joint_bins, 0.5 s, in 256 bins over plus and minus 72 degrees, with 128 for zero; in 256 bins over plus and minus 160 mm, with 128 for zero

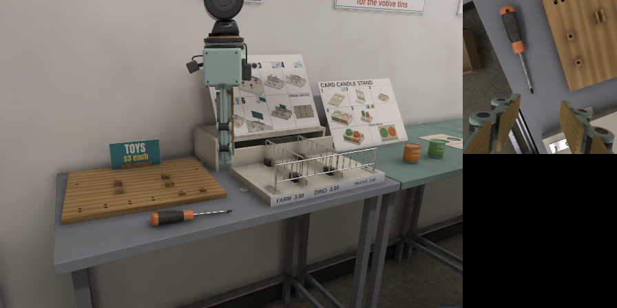R joints 22 43 82 0 56 9, 850 -325 164, -2 0 -100, -50 -87 1, 60. Torso joints 126. Base. Camera 1182 393 411, -41 -86 -31, -90 43 0

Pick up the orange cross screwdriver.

125 144 105 128 136 108 87 128 128 128 128
